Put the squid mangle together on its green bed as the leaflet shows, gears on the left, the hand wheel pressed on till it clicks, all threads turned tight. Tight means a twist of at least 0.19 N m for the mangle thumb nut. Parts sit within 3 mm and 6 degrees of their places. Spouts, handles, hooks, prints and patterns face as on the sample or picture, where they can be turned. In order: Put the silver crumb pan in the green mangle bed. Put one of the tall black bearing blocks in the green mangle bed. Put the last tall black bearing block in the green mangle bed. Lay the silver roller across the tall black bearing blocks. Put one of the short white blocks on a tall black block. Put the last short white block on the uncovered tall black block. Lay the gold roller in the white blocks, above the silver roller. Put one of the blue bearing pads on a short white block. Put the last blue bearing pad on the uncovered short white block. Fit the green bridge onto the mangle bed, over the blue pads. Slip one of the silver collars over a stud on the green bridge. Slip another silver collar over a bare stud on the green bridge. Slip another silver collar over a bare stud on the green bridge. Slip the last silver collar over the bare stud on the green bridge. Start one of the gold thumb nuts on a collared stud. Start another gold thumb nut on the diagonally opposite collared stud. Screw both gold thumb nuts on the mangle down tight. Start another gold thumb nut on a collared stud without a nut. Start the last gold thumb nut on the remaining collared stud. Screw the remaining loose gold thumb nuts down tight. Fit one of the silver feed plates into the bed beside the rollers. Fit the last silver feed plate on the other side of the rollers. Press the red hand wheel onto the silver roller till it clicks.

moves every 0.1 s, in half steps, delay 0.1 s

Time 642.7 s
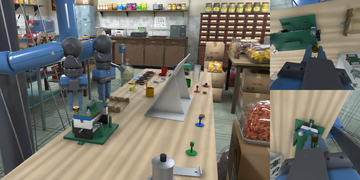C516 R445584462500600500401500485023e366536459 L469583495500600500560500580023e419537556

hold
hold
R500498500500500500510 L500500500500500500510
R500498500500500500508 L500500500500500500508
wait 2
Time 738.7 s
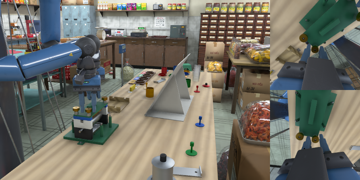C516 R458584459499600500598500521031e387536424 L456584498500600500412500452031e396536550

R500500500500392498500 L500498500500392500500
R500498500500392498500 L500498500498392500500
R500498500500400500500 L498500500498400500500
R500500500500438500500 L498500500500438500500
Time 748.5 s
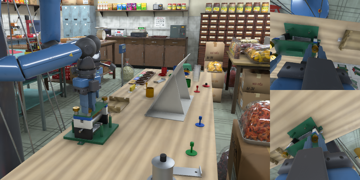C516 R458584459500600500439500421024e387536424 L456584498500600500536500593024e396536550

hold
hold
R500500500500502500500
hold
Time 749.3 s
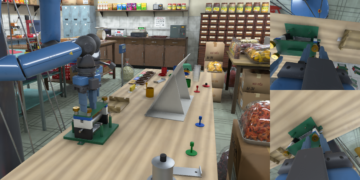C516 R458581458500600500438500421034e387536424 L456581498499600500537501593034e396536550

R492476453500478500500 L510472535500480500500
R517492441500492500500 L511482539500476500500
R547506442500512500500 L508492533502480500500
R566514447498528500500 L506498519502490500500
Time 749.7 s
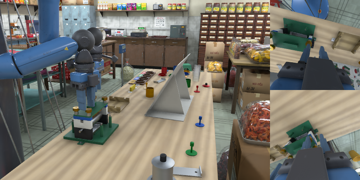C516 R458577450500600501446500416034e384535426 L458577504500600499525501597034e394536549

R573518453498536500500 L505498505500496500500
R575520454498538500500
R573520455500538500500
R571520455500536498500
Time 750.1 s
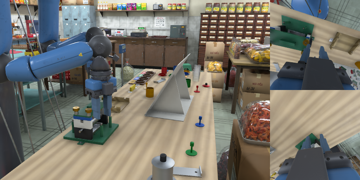C516 R475581438499600500425500434034e395537431 L459576507500600500520500598034e393536549

R571520455498536498500
R571518455498538498500
R571518455500538500500
R571520457500536500500
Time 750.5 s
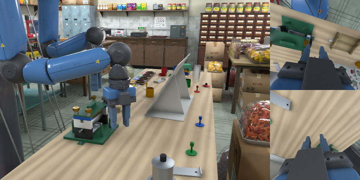C516 R491586428500600500409500458034e410537432 L458576507500600500520500598034e393536549

R571520457498536498500
R571518455498536498500
R571518455500536500500
R567518457500536500500
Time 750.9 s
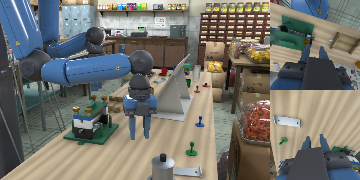C516 R504590419500600500402499481034e425535430 L459576507500600500520500598034e393536549

R563516460500532498500
R552514467500528498500
R541510475500522498500
R528506482500514498500
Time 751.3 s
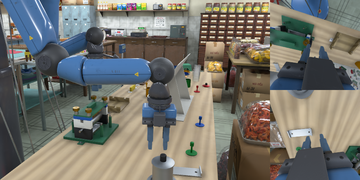C516 R519594410499600500400499508034e440530425 L459576507500600500520500598034e393536549

R517502490500508500500
hold
hold
R498500500 L500500500
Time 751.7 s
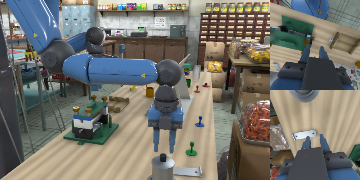C516 R522595408499600501401499513034e445527424 L459576507500600500520500598034e393536549

hold
R500504500498500500488
R500520500
R498538502
R498562502500502498500
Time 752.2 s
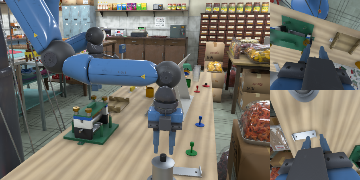C516 R522597408499600500401499513027e445527424 L459576507500600500520500598034e393536549

R498578500
R498566500
R500542500
R500520500
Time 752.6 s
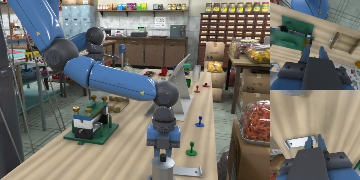C516 R522611408500600500401500514022e448526423 L459576507500600500520500598034e393536549

hold
hold
hold
R500498500500500500478
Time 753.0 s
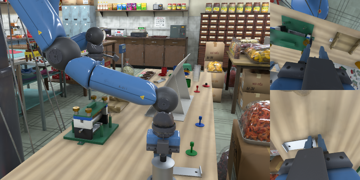C516 R522614408500600500401500514022e449525423 L459576507500600500520500598034e393536549

hold
hold
hold
hold
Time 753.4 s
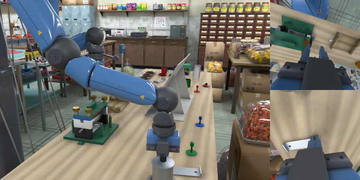C516 R522614408500600500401500514005e449525423 L459576507500600500520500598034e393536549

hold
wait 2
R500480500 L501500512500494500500
R498462502500498500500 L505500526500486500500
R488452514500488500500 L509500537500478500500
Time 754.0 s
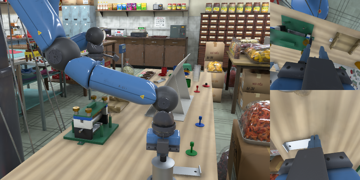C516 R522612408500600500401500514003e448526423 L459576508500600500518500598034e393536549

R471452528500478500500 L509500543500474500500
R463460539500470500500 L510500547500472500500
R457468544500466502500 L510498547502472500500
R457472544500464502500 L509498539502476500500
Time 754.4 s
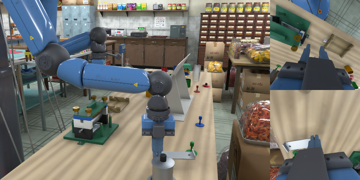C516 R518603412500600499400500502003e439530427 L461576515500600499503501600034e390535548

R457474542500464500500 L508500529500484500500
R457474544502466500500 L506500515500492500500
R455474544502466500500
R455476544500464500500
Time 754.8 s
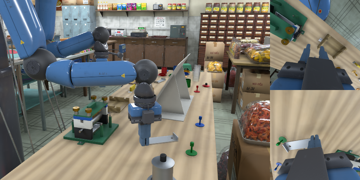C516 R507596423500600500404500472003e428534430 L463576523500600499487501599034e388535546

R455476546500464502500
R457476546500464502500
R457476544500464500500
R455478544500464500500
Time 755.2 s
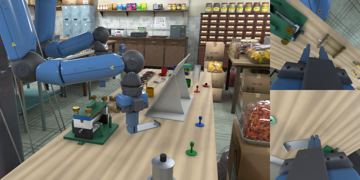C516 R498591433500600499415500447003e418537432 L463576523500600500487500599034e388535546

R455476544502464500500
R455476544502464502500
R455476546500466502500
R455476546500466500500
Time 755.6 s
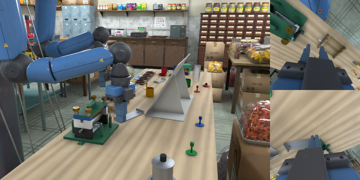C516 R488586442500600500433500426003e409537433 L463576523500600500487500599034e388535546

R455476546500464500500
R459478543500466500500
R461480539502468502500
R468484532502474502500
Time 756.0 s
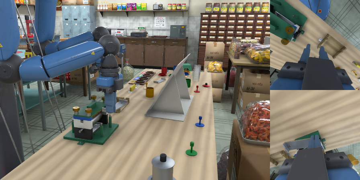C516 R478580452501600499455499411003e403538432 L463576523500600500487500599034e388535546

R475488525500480500500
R484490516500486500500
R489494509500492500500
R495496505
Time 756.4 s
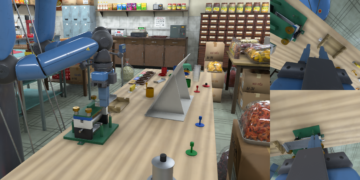C516 R473578458500600499470499405003e400537431 L463576523500600500487500599034e388535546

hold
hold
R500500500502500500500
hold
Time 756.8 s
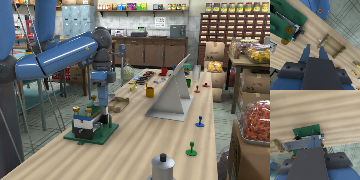C516 R472577459500600499472499404003e400537430 L463576523500600500487500599034e388535546

hold
hold
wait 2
R500514500
R500532500
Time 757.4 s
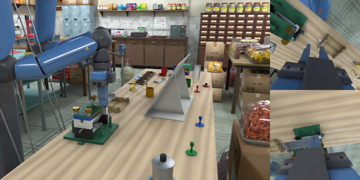C516 R472578459501600500472500404003e399537430 L463576523500600500487500599034e388535546

R500552500
R500566500502500502500
R500566500
R500554500
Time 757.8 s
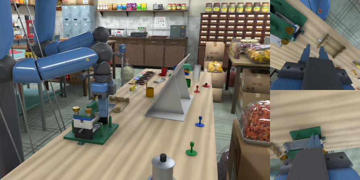C516 R472588459499600500472500404003e398537430 L463576523500600500487500599034e388535546

R500536500
R498522500
hold
hold
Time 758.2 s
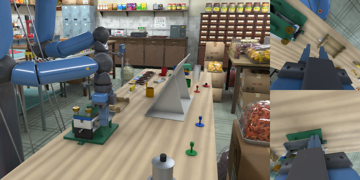C516 R472598459499600501472500404003e397537430 L463576523500600500487500599034e388535546

hold
R500504500
R500508500
R500506500
hold
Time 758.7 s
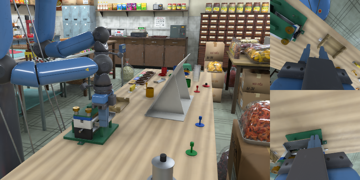C516 R472598459499600501472501404003e397537430 L463576523500600500487500599034e388535546

hold
R500502500500500500511
hold
hold
hold
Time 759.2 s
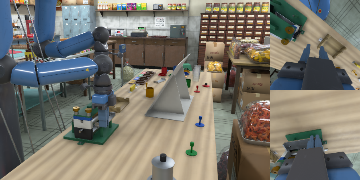C516 R472599459499600501472501404013e397537430 L463576523500600500487500599034e388535546

R500500500
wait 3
R500480500
R500456500
R500426500
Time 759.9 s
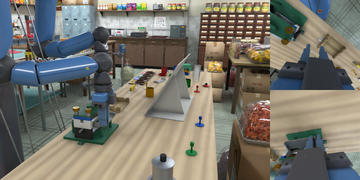C516 R472595459500600501472501404014e397537430 L463576523500600500487500599034e388535546

R500408500
R500420500
R500444500
R500472500
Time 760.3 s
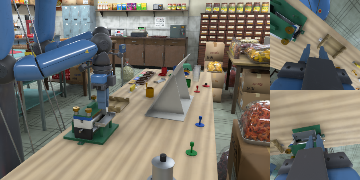C516 R472579459500600501472501404014e399537430 L463576523500600500487500599034e388535546

hold
R500500500
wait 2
B501504500
B503511500
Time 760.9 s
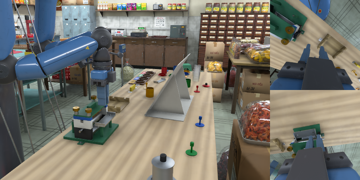C516 R472576459500600501472501404014e400537431 L463576523500600500487500599034e388535546

B505519500
B507526500
B509534500
B511540501
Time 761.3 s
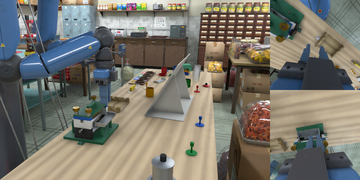C516 R473576463500600501472501404014e402537438 L464576528500600500487500599034e391535553

B513546501
B514551501
L500500502 B515556500
B516560500
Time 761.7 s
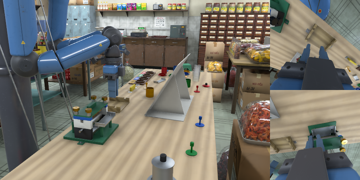C516 R480576486500600501472501404014e408537458 L471576550500600500486500599034e397535573

B517563501
B518565501
B518567501
B518568501
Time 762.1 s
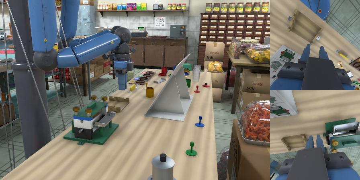C516 R489576513500600501472501404014e417537485 L479576577500600500486500599034e405535600

B518568501
B518566500
B518564500
B517561501
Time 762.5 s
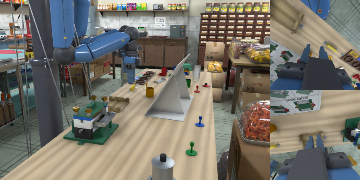C516 R498576543499600501472501404014e426537514 L488576607500600500486500599034e414535630

B516558501
B514554501
B513549500
B512543500
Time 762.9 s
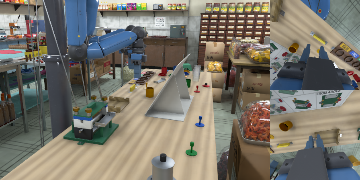C516 R506577569499600501472500404014e434537540 L496576633500600499486500599034e421535655

B510537500
B508530501
B506522501
B504515500
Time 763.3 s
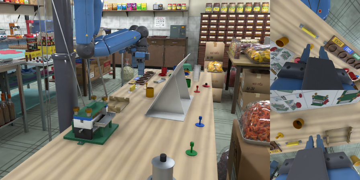C516 R511576586499600501473500404014e439537557 L501576650500600499486501599034e426535672

B502508500
hold
hold
hold
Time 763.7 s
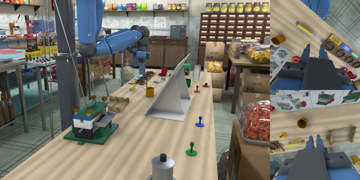C516 R512576590499600501473500404014e440537561 L502576654500600499486501599034e427535676

hold
hold
L500500502500492500488
L500500502500454500500
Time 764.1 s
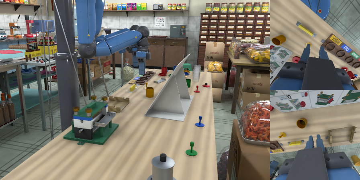C516 R512576589500600501473501404014e440537561 L502576654500600500486500599034e427535676

L500500500500412500500
L500500498500392500500
L500498498500390500500
L500498500500390502500
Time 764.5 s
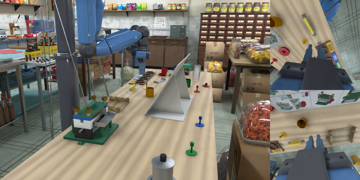C516 R512576590500600501473501404014e440537561 L502576654500600500444500583022e427535676

L500500500500390502500
L500500500500390500500
L500502504500396500500
L512506513500428500500
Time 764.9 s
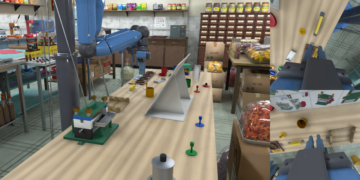C516 R512577590499600501473501404014e440537561 L502576654500600499400500504022e427535676

L527514525500462500500
L545522543500470500500
L559530556502468502500
L565532561502466500500
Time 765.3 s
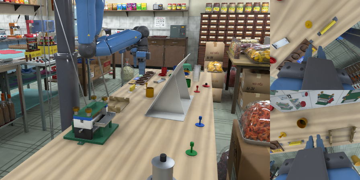C516 R512576590500600501473501404014e440537561 L508579659500600499407500464022e430536673

L566532563500464500500
L564532563500464500500
L563532561502464500500
L561530557502466498500
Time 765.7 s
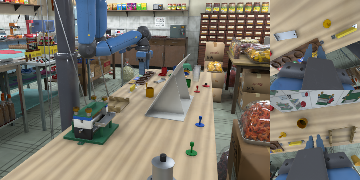C516 R512576590500600501473501404014e440537561 L522587673499600499420499441022e443538670

L557528554502470498500
L547524545502474500500
L536518536502480500500
L525510523500486500500
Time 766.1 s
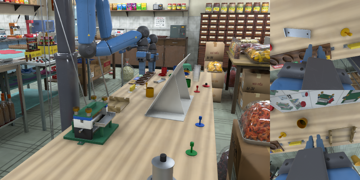C516 R512576590500600501473501404014e440537561 L533592684500600499434499425022e455537672

L514506513500492500500
L505502506
L500500502
hold
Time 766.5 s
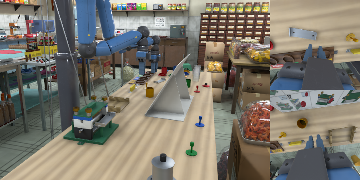C516 R512577590499600501473501404014e440537561 L538595688499600500441499419022e460537673

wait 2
L500500498500498500500
hold
L500500498
hold
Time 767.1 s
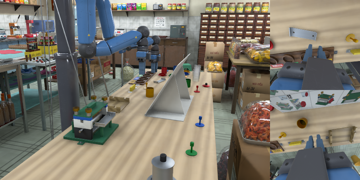C516 R512576590500600501473501404014e440537561 L538595688500600500442500419022e460537673

hold
hold
R516500512498502496530 L500518500
R535500526497502492500 L498540498
R558500546495504489500 L498564498
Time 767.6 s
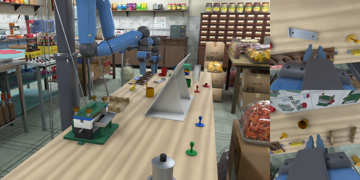C516 R514577591501600500472500404014e441538561 L538598688500600500442500419022e460537673

R575500560494506485500 L500576500500502498500
R584500567494506483500 L502564500
R586500569492506483500 L500542500
R586498567492508483500 L500520500
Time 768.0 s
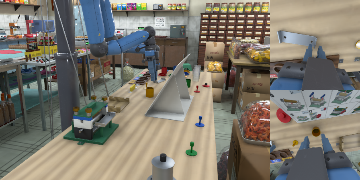C516 R531577604512599494468499405044e454537568 L538612688500600500441500419022e461537673

R584498567494508481500
R584498567494506481500
R584500565494506481500
R582510563494506481500
